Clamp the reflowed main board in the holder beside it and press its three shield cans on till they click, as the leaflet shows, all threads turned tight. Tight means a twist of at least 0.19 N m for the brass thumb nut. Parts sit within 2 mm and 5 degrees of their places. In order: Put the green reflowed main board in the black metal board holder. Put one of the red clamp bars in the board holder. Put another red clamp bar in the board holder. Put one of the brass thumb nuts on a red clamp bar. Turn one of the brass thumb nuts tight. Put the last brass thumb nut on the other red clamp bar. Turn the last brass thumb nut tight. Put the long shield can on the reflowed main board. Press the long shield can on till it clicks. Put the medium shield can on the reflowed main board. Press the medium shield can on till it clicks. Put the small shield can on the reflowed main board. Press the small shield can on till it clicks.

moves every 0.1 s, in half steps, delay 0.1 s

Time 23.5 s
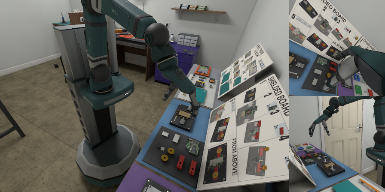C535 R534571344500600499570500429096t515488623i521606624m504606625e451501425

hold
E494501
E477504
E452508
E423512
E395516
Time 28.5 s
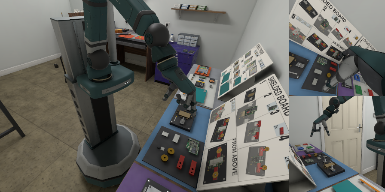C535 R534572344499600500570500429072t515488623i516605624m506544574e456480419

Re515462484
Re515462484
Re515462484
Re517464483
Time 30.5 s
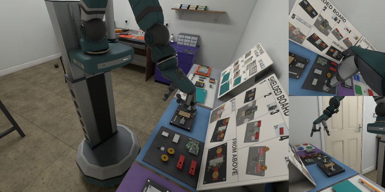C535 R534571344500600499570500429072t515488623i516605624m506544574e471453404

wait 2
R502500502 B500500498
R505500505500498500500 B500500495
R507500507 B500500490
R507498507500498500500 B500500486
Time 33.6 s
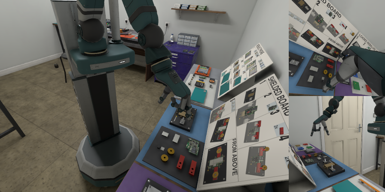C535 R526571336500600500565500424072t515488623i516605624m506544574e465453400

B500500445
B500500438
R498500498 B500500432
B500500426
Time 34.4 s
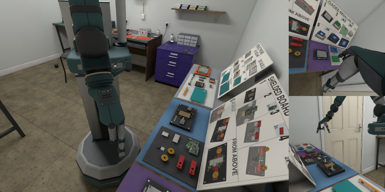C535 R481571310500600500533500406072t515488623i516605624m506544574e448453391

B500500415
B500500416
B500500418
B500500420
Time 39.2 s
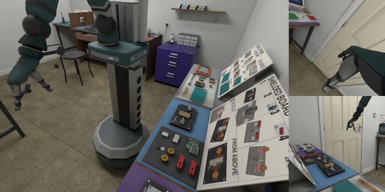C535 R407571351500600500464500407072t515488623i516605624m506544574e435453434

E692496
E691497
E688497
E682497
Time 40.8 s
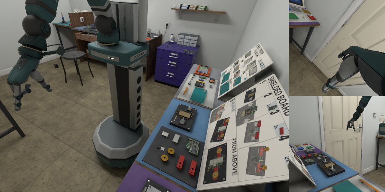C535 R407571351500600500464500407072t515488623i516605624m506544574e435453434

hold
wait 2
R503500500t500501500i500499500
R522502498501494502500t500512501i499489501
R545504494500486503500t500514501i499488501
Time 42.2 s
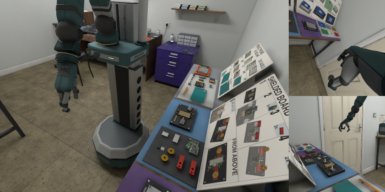C535 R447574346490599499510500400036t515512616i515581616m506544574e448454430

R609506487500468506500t500499498
R609506487500468506500
R607512491497468505500
R607516494497468505500
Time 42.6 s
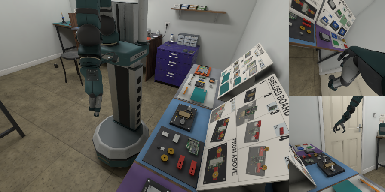C535 R468576343486599495533500406038t515511614i515583615m507543574e455456427

R607522497497468505500
R605526498497468505500
R605528501495470507500
R603530502495470507500
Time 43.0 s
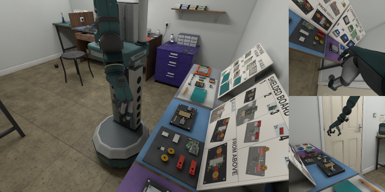C535 R489581341482598489554500416038t515511614i515583615m507543574e464460422

R602528500494470505500
R602528500494472505500
R603528502494472505500
R602530503494472505500
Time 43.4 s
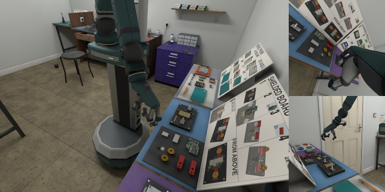C535 R507587341481597482569500427038t515511614i515583615m507543574e471465419

R599528503494474505500
R596526503493474504500
R585522502494478502500
R568518503494484502500
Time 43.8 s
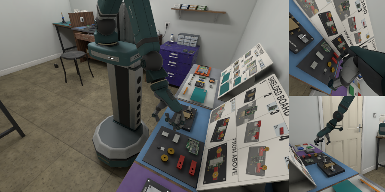C535 R529593340481595474582501443038t515511614i515583615m507544574e483474415

R547512503496488501500
R531508503497492500500
R517504501
hold
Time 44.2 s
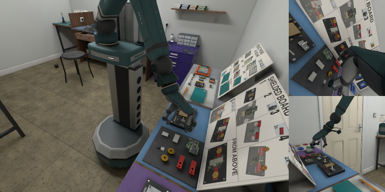C535 R536595340482594471586500448038t515511614i515583615m507543574e487477414

hold
hold
R507504496
R518510493500498500500
R527518488
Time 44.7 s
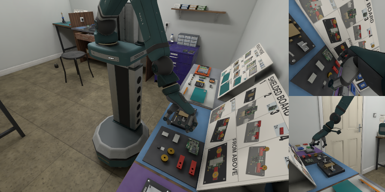C535 R538596340483594471586500449038t515511614i515583615m507543574e488478414

R534522485500496500500
R537524482500496500500
R538524484500496500500
R534520487
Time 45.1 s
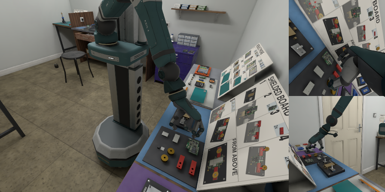C535 R545600336483594471587501451038t515511614i515583615m507544574e492486411

R526514491499498498500
R518510493
R512506495
R506502498
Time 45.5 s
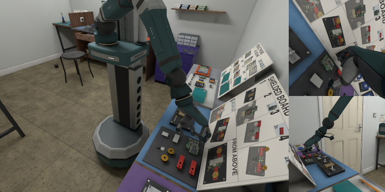C535 R550603334484594470588500452038t515511614i515583615m507544574e494489410

hold
hold
R503504503t500503496i500496494
R508510504500500500500t500503500i500497500
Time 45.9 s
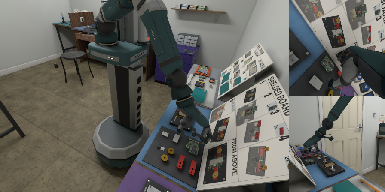C535 R551604334484594470588500452036t515511613i515582614m507543574e495490409

R512516505502498499500t501512498i501488498m500500498
R515518508t500503499i500498499m499500500
R517520511502500499500t501509498i502491496m500500498
R519520510503500500500t501515496i502487494m500500497
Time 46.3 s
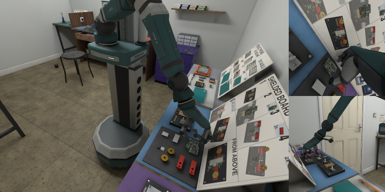C535 R554608336485594471588500453025t515519611i516574611m506543573e497493409

R515516508503500500500t500497500i500503500m500500501
R511512507502500499500t500491498i499510500
R508508504
R505506503
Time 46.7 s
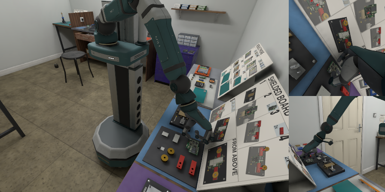C535 R556611337485595472588500453029t516517609i516578609m506543574e499496409

hold
R501500502
hold
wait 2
R497504500
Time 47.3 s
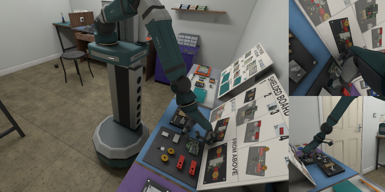C535 R557611337485595472588500453032t516515608i516579609m506543574e499496409

R497508500
R496510498
R496510498
R497510500
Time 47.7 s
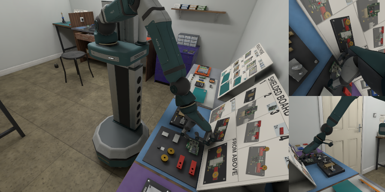C535 R556613337485595472588500453031t516515608i516579609m506543574e499497409

R500500500
hold
hold
Ri500502500
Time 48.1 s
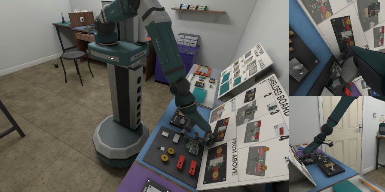C535 R556613337485595472588500453031t516515608i516578609m506543574e499497409

Ri499502500
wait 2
R495492504
R489480509
R486474512
R485474513i500499500
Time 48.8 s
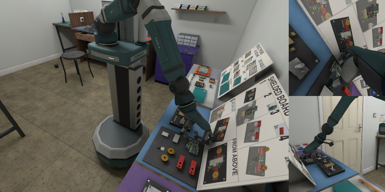C535 R555610338485595472588500453032t516515608i515580609m506543574e498493410

R489480509
hold
R498498501503502500500
hold
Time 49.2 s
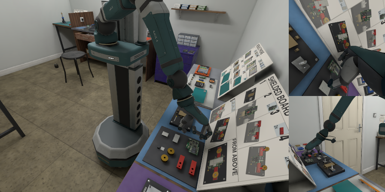C535 R553607340485595472588500453032t516515608i515579609m506543574e497491411

R500500500500500500500
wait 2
Rt500499502i500502503
Rt501494509i499508511
Rt502485514i499518514
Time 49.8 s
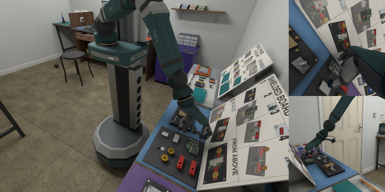C535 R553607340485595473588500452033t516514610i515581611m506543574e497491411

Rt499478512i500519511
Rt500480506i501514504
Ri501507501
Rt499495500i500504500
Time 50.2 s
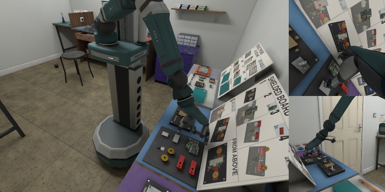C535 R553607340485595473588500452065t516493624i515602624m506543574e497491411

Ri500502500
hold
Rt499503501i500498501
Rt500514501i500489501
R502500499t500515501
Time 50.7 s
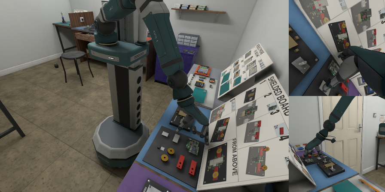C535 R553607340485595473588500452071t515489623i515605624m506543574e497491411

R504500499t500512500i500487500
R504502499t500510500i500488500
Rt500511500i500486500
R503500497i500492501m500500499
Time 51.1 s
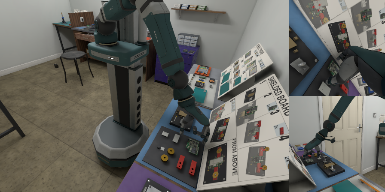C535 R554607339485595473588500452044t515507625i515587625m506543574e497491411

R503500497t500501500i500498500m500500501
R503500497t500501500i500497500m500500501
R504500499t501517498i502481497m500500498
R504500499t500500499i500498500m500500499
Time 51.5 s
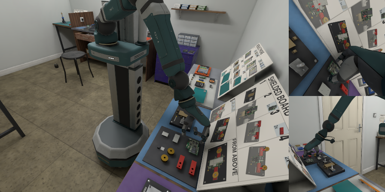C535 R555608339485595473588500452034t515512625i515580625m506543575e497492410

R504502499t500499500
R504502499m500500501
R504502499
R503500497500500500500
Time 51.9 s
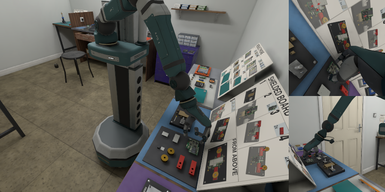C535 R556608339485595473588500452032t515514624i515578625m506543574e498493410

R503500497
R503502497
hold
hold
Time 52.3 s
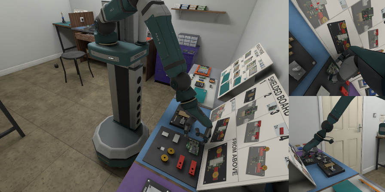C535 R556608338485595473588500452032t515514624i515579625m506543574e498494410

R501498502
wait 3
R500502500
R500504500
R500506500
